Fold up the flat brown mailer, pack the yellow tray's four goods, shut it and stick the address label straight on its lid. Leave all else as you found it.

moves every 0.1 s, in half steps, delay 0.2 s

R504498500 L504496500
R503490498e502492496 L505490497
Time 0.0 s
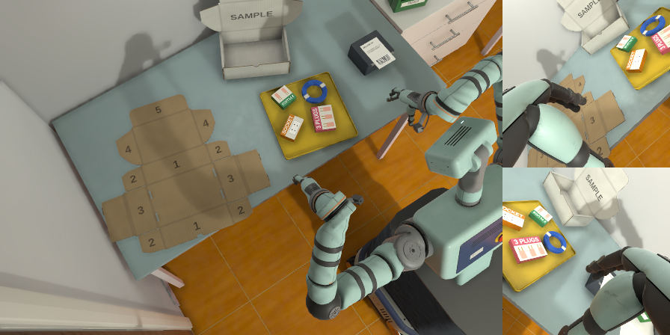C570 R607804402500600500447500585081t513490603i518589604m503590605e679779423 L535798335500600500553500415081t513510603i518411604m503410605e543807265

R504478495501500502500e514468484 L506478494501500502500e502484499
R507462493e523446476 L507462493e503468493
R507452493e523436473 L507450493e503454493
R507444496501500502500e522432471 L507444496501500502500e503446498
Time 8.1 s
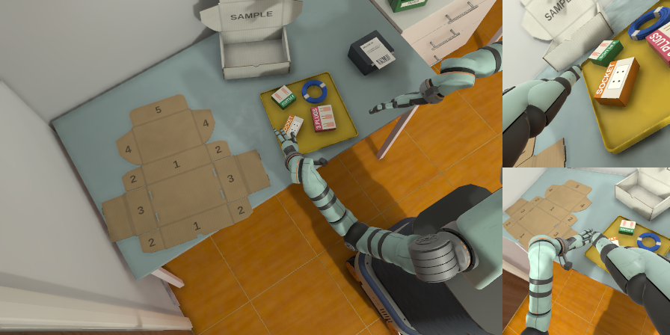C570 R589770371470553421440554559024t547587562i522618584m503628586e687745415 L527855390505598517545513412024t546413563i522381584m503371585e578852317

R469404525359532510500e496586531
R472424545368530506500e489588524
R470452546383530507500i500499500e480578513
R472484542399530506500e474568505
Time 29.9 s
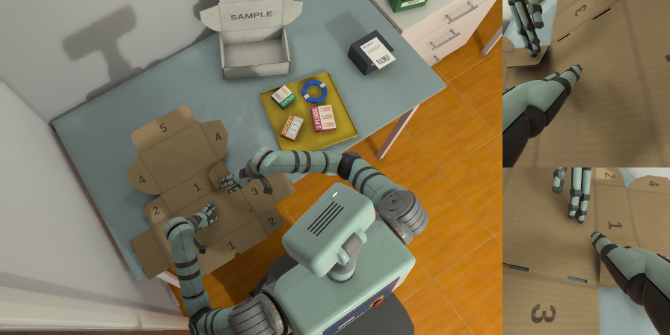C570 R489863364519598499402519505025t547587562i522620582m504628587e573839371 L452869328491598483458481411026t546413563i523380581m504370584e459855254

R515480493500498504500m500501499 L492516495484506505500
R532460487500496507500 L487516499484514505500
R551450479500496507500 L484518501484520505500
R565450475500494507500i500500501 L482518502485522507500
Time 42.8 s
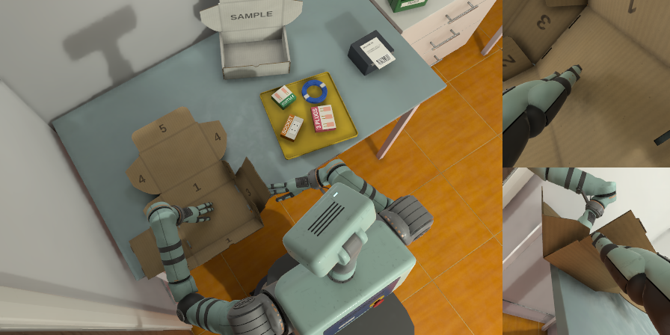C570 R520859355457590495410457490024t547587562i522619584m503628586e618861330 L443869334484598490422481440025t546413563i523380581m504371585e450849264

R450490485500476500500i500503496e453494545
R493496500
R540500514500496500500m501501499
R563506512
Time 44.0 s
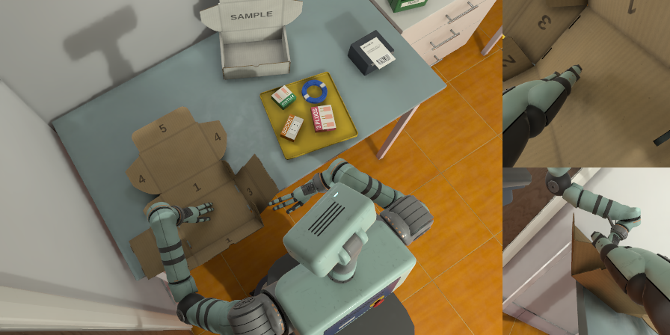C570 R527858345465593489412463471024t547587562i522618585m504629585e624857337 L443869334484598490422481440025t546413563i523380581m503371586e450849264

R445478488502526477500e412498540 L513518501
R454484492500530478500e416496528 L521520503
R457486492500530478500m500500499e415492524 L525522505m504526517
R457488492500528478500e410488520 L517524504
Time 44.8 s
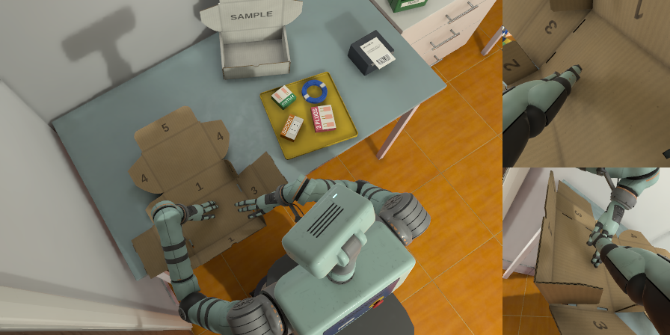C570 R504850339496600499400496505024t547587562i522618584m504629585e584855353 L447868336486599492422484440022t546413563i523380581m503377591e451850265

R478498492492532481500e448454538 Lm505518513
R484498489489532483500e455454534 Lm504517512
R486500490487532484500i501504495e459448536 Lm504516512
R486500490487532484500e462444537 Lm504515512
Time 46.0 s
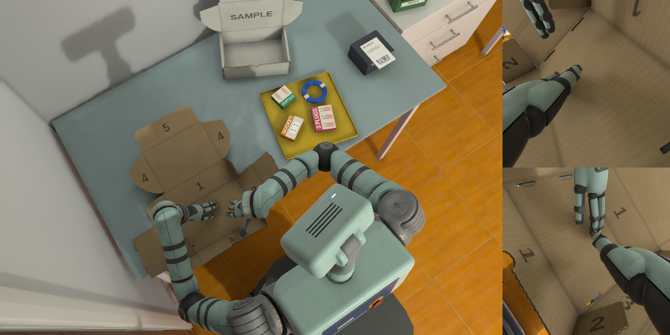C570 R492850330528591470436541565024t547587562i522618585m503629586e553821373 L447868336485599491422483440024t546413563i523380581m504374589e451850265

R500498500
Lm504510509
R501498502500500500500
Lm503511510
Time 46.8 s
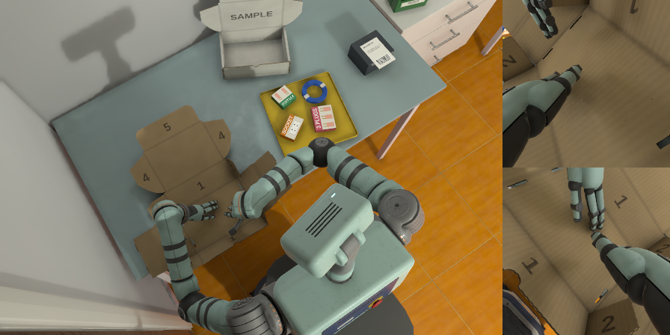C570 R490851329529589464446546570024t547587562i522618584m503629586e549815374 L447869336485598490422482440025t546413563i523380581m504371585e451850265

R538498525 L540516522m502512512e515502531
R547498532i500502497 L550516530e521504536
R552498536i499500500 L554516532m501513512e521502539
R552498536 L554516532e519502540
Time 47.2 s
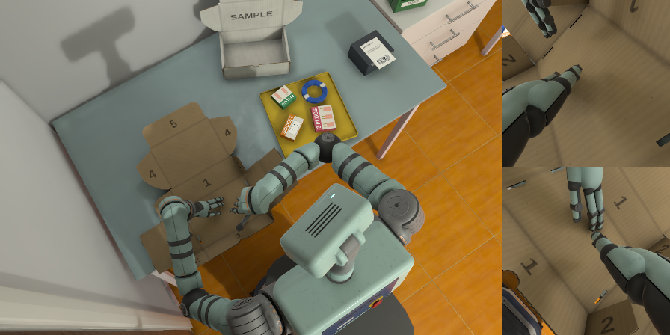C570 R496850333529589464445546570024t547587562i522618584m503629586e553814377 L453869340484598490422481440026t546413563i523380581m505370584e453851268

R551498534 L554516532m500514513e522500541
R551500534i500500499 L553516535m500513513e523498542
R552498536 L553516535m499514513e523498542
R551498534 L554516532e524498541
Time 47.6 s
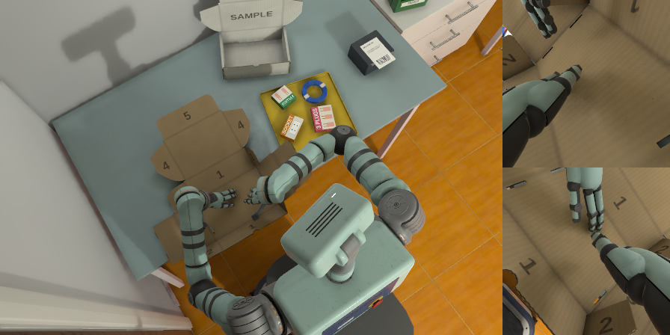C570 R507850341529589464445546570024t547587562i522617586m503629586e565815384 L464869347484598490422481440025t546413563i523380581m505371585e458852274

R542498528 L544516524e520496535
R529500519i501505494 L531516518m500514513e516494528
R514500510 L518518510m501514513
R505498504
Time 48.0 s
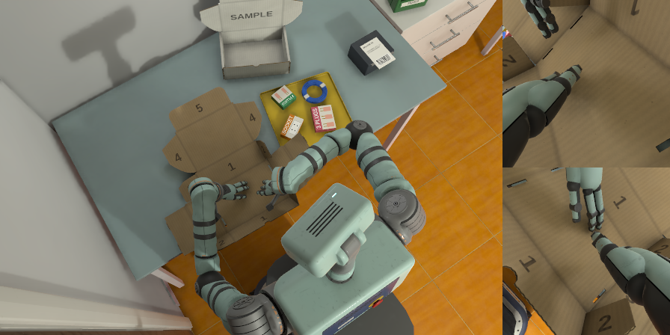C570 R517850347529589464445546570023t547587562i521615587m503629586e577815388 L473869353484598490422481441025t546413563i523380581m503372586e463852281

hold
Lm501513513
hold
hold
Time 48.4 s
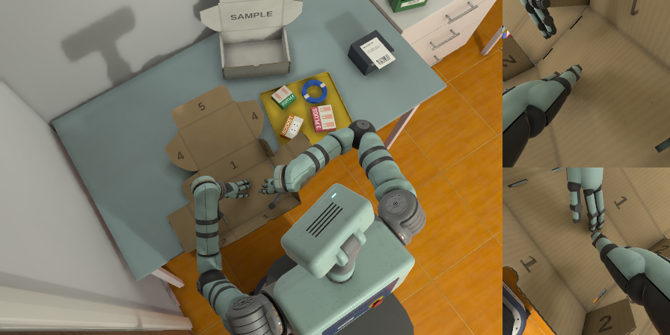C570 R518850348529589464445546570024t547587562i522618585m503629586e579815388 L475869354484598490422482440025t546413563i523380581m503372586e464852282

R502500503 Lm502512512
R505500504 Lm502514513
Lm502515514
hold
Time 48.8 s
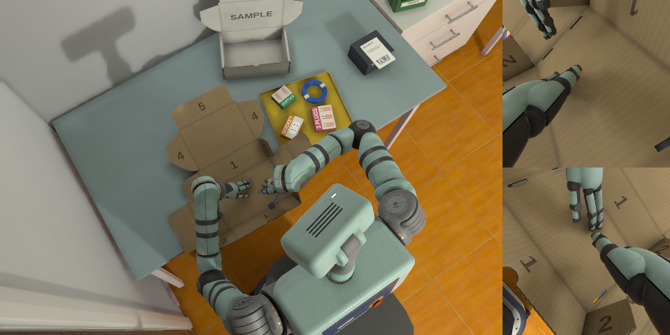C570 R518850348529589464446546570024t547587562i522618584m503629586e579815388 L475869354484598490422482440025t546413563i523380581m503371585e464852282

hold
Rt502499501i500501498
Rt515485510i499495505m500496504
Rt518461525i497486512m500482513 Lm502516513
Rt501437537i497479515m500469517
Rt465424534i497480512m500474512 Lm502514512
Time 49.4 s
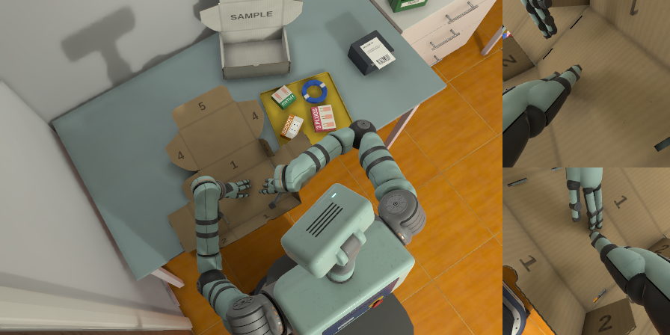C570 R518850348529589464446546570026t551584564i522616586m503628587e580815388 L475869354484598490422482440025t546413563i523380581m503371586e464852282

Rt453438519i498486507m500483506 Lm503512511
Rm500488503 Lm503513511
Rt480483498
Rt490492498 Lm503514512
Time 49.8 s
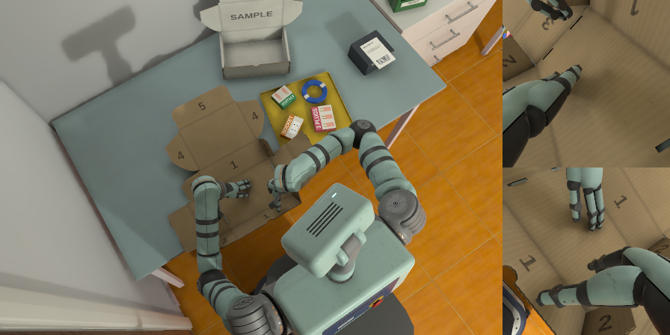C570 R518850348529589464445546570074t534507606i518591603m503597604e580815388 L475869354484598490422482440025t546413563i523380581m503372586e464852282

R501512497505500504500m500499500 Lm502513512
R501532490515502512500e504540483
R502546484524504518500e508556476
R502550482526504521500
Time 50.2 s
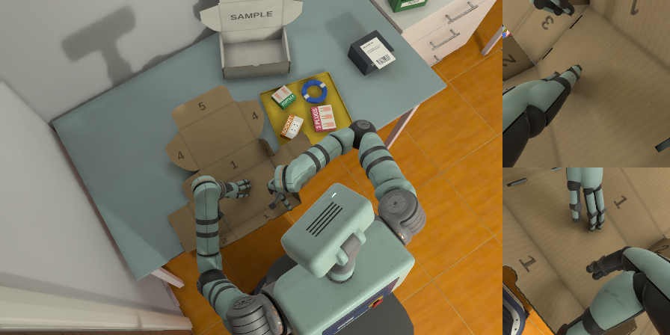C570 R518852348528589465445545570081t514490604i517589604m503590605e580816388 L475869354484598490422481440025t546413563i523380581m504371585e464852282

R499540491520502516500
R493522504
R490506518495502496500 Lm503512512
R486498526482500488500
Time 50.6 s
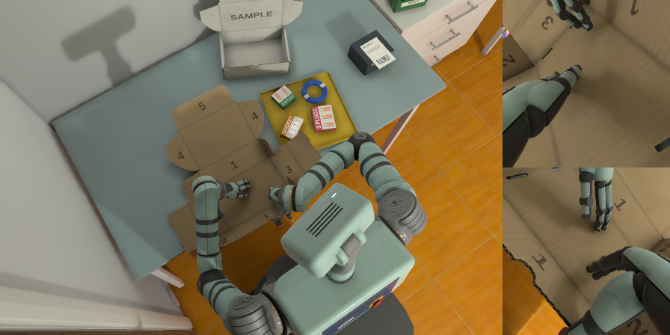C570 R518862345515597480442525578081t513489603i517589604m503590605e581827383 L475869354484598490422481440025t546413563i523380581m503371585e464852282

R483492532479500485500t501507503 L500516500488502510500m504513513
R482492535481500486500t501510504
R485500529482500488500t501512505
R493510514484500489500t501515506e497508495 Lm504513513
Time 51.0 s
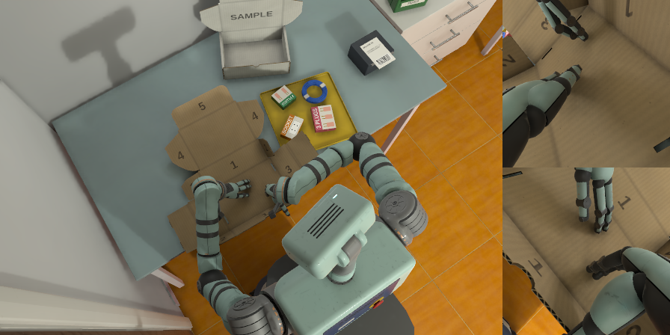C570 R515861349522593471444536575081t512481600i517589604m503590605e581826383 L475869354484598490422481440025t546413563i523380581m503371585e464852282

R500512504490498492500t502517506e498512494
R502510503t502519507
R502510503499500498500t503520507
Rt503522507 Lm504513513
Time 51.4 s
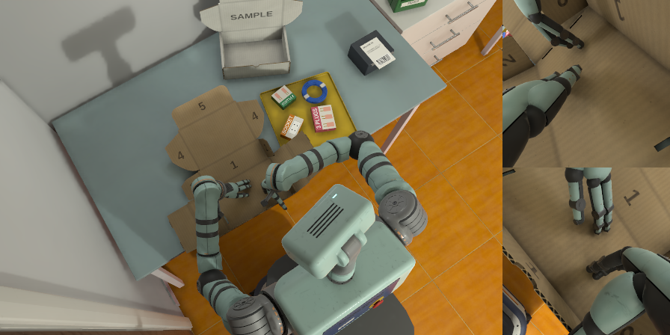C570 R513861352529587461447549570081t512481600i517589604m503590605e580825384 L475869354484598490422481440025t546413563i523380581m503371585e464852282

Rt503524507
Rt503525507 Lm504512512
Rt503525507 Lm504513512
R500508504t503525506 Lm504513513
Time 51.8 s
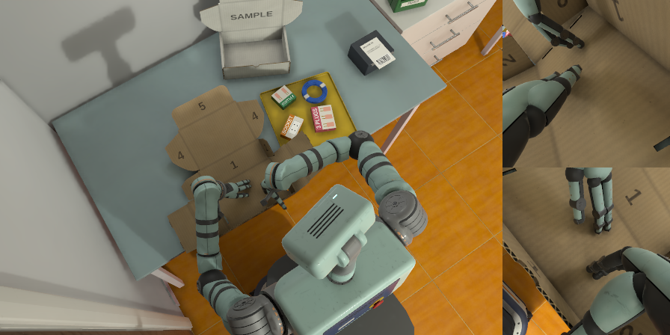C570 R513861352530587461447549569081t512483601i517589604m503590605e580825384 L475869354484598490422481440025t546413563i523380581m503370585e464852282

R500504504t503525506 Lm504513512
R500502504503502501500t503524505 Lm504512512
R498500508504502502500 Lm504513512
R495502515505500504500t501509501
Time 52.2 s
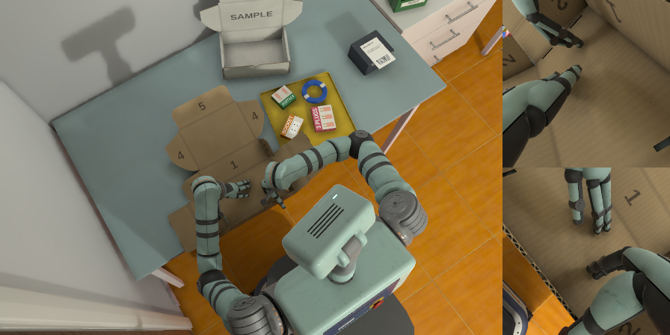C570 R513861352530587461447550569081t513495605i517589604m503590605e579825384 L475869354484598490422481440025t546413563i523380581m504370585e464852282

R496508512500500500500t501506501
R498512508494500494500t500505501 L502510499
Rt499505501 L499486498m505514512
Rt499506501 L491462494489502509500m505514512
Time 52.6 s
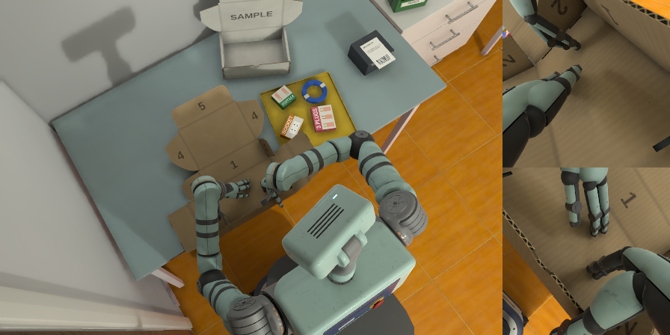C570 R513861353528588463447547570079t515498605i517589604m503590605e580825384 L475869354484598490422481440025t546413563i523380581m503371585e464852282

Rt499506501 L475456480493498504500
L457464463502490499500m499495497e460488471
Rt499505501 L440480444506484494500m497490492e472506442
Rt498505501 L426492434508480490500e481514422
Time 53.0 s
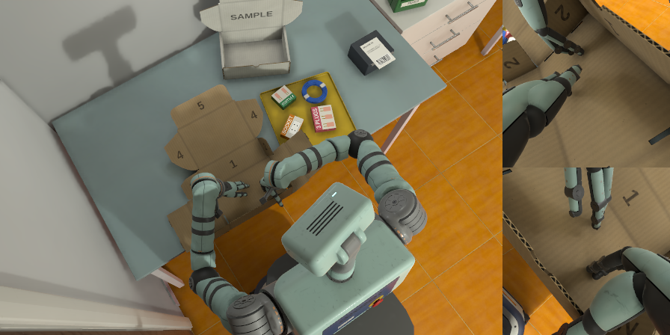C570 R512861354530588462447548570081t514494604i517589604m504589605e579825384 L472862352482597486423477440019t546413563i523380581m507384597e457848283

Rt498504501 L419498431510478489500m498496495e487514418
Rt499503501 L418502432510480489500m499496495e493512423
L416504447508482490500e497506444
Rt499504501m500501501 L410506468509486492500e496500472
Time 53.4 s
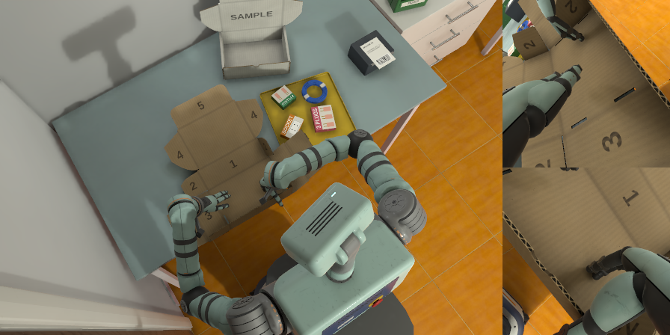C570 R512861354530588462447548570081t513494604i517589604m503589605e579825384 L457860339490599491431487428024t547413563i523380581m504374589e453851267

Rt499504501 L404510491509490492500e493494500
L401516509507494493500e489490526
Rt500503500 L405520523508496495500
L416528533511494495500
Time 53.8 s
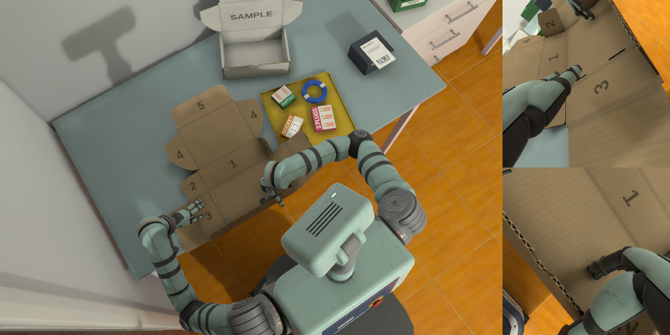C570 R512861354530588462447548570081t513492604i517589604m503589605e579824384 L437861331499600498439498421025t546413563i523380581m504371586e452851259

Rt500503500m500502501 L442548550513492494500
L470560560512496492500
R505506497493500497500m500504500 L499546553513510491500
Rt500501500 L516526540515522490500
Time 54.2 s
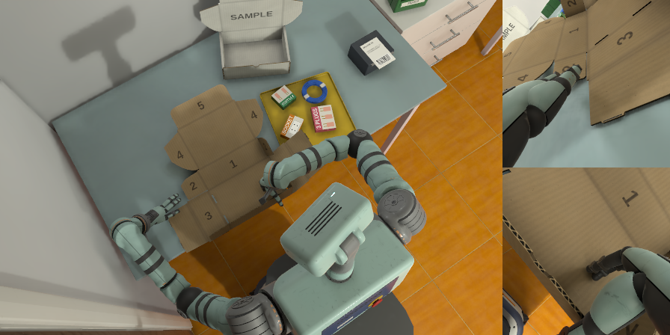C570 R512861354530588462447548570081t513493604i517589604m503588605e579825384 L419869338505600506443508418025t546413563i523380581m504371585e450848270

L522516534515528490500
Rm500504500 L526510529515526490500
Rt500501500m500505500 L532498508510518493500i500499500
L533482485503508498500e516516492
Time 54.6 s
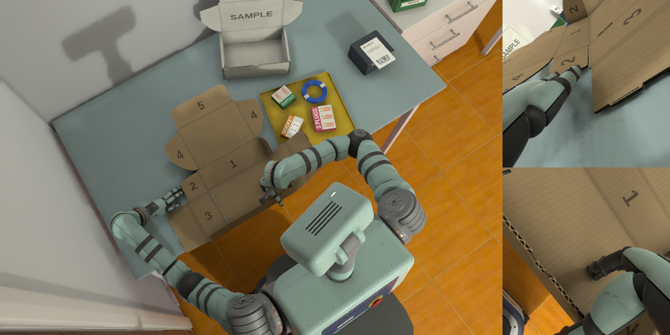C570 R512861354529588462447548570081t513495604i517589604m503588605e579825384 L421877348515598515434521428025t546413563i523380581m504371585e451845279

L534470476497500502500
Rm500506500 L535464473493494507500
L536460474489490509500i501501500
Rt500501500 L538456478489486509500
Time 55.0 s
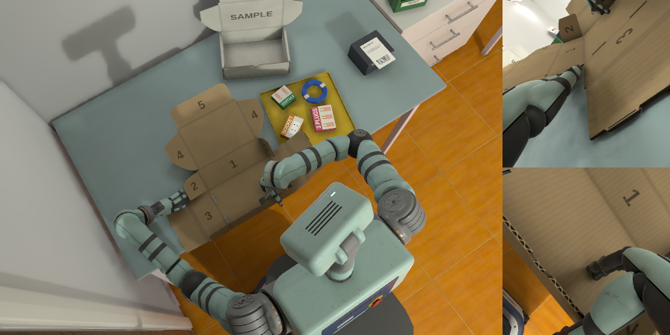C570 R512861354530588462447548570081t513495604i517589604m503588605e579824384 L427874347519597517429525434025t546413563i522379581m504371585e453847278

Rm500506500 L542456484488486510500i501499499
L546460490486486511500i502498498
Rm500507500 L550466496486486511500e505506492
L554472503485484510500
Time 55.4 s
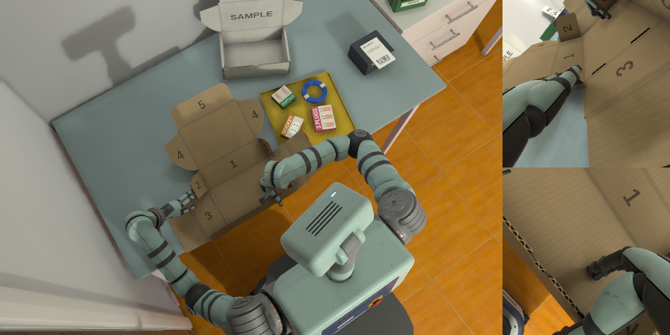C570 R512861354530588462447548570080t513496604i517589604m503588605e579824384 L435865342509599510434513426024t546413563i522381583m504371585e455851269

L558480508485484510500i502498498
Rt500501501 L558488512485484510500m500500501
Rt500500501m500508500 L557498518482484509500i499500500m501500501e509500521
L555508522480482510500m501500500e512500530
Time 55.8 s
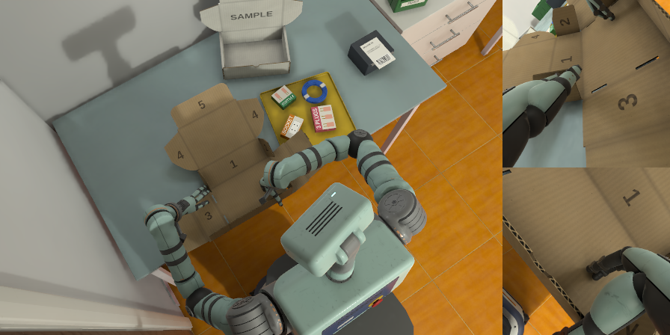C570 R512861354530588462447548570080t513496604i517589604m503588605e579824384 L446859342499600499444498417025t546413563i523379581m503372586e456852268

Rt501500500m500508499 L545518528482484509500m501502501e516500532
L529520526487488506500
Rt500501500m500508499 L512492500497496502500m501499499
Rt500502500 L497462466507502496500
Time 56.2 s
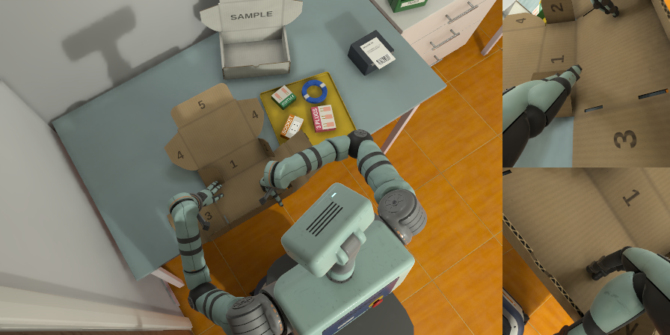C570 R512861354529588462447548570081t514494604i517589604m503589606e579824384 L457861346492598484456483412025t546413563i523379581m503372586e458852273

Rm500509499 L491458439520506490500e489510443
L486468423526506485500e512524423
Rt499502500m500509498 L479476416526506485500
Rm500509498 L472484416523504488500
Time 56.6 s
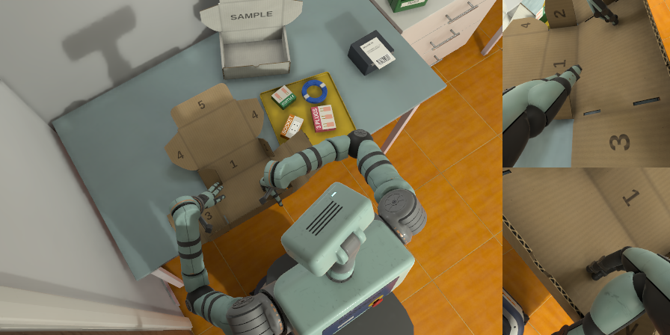C570 R512861354529588462447548570081t514495604i517589604m504588606e579824384 L458857340495599489456488411026t546413563i522379581m504371585e457853268

Rt499501500m500509498 L459494415516502492500e514510419
Rt499500500 L448502412510502493500e510502424
Rm500509499 L447506411507500496500e509496425
L456510410505500497500e514496426
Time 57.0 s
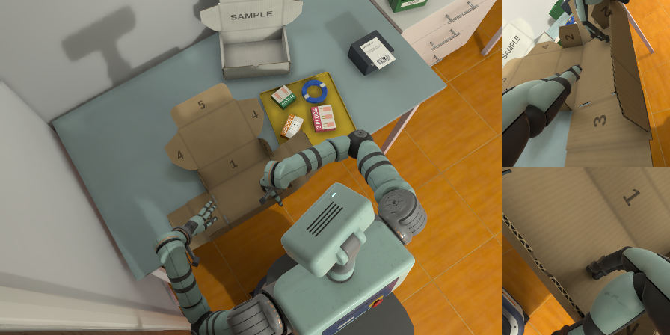C570 R512861354529588462447548570080t514497604i517589604m503589605e579825384 L452854323503600507453508412026t546413563i522379581m504371585e461857249

L481522412e533500429
Rm500510499 L508532414e553504430
L529538417497500502500e572506434
L538538426495500503500e577506446
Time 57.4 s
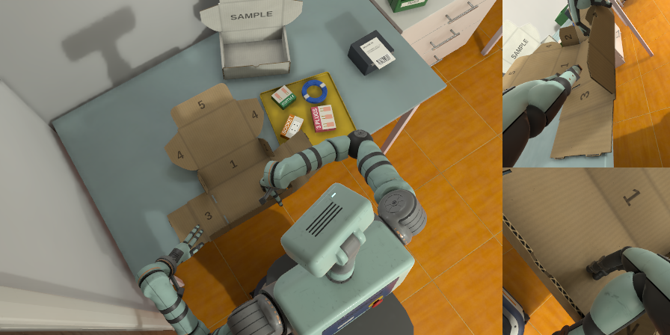C570 R512861354530588462447548570080t513496604i517589604m503589605e579825384 L444857303506599512453513413026t546413563i522379581m504371585e466857233

L526522455e547502470
hold
hold
hold
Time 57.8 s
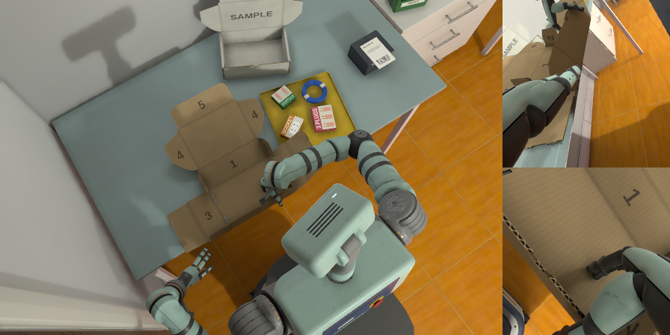C570 R512861353529588462447548570080t513496604i517589604m503590605e579825384 L450864288505599510453511412026t546413563i522379581m504371585e480858222

hold
hold
Rt501500500m501511499 L502496499
L503496501
L503496501
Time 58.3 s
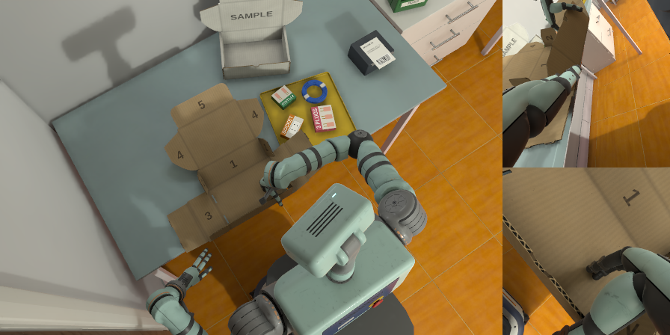C570 R512861354529588462447548570080t513496604i517589604m503589605e579825384 L450864288505599509453511412026t546413563i522379581m504371585e480858222

hold
hold
Rm500511498
Rt499500500
Rm500511497
hold
Rm501512497
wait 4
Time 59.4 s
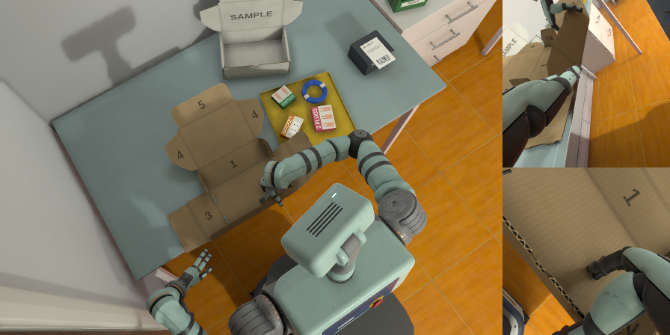C570 R512861354530588462447548570081t514496604i517589604m503590605e579825384 L450864288505599509453511412026t546413563i522379581m504371585e480858222

Rm500512498
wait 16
Rm501513498
hold
hold
hold
hold
Rm500513498
hold
hold
hold
hold
hold
hold
hold
hold
Rm501513497
hold
hold
Rt501500500
hold
Rm500514496
Rt500501500
Rt499500500
Rt499501500
Rt499500500
hold
hold
hold
hold
hold
Rm501513497
hold
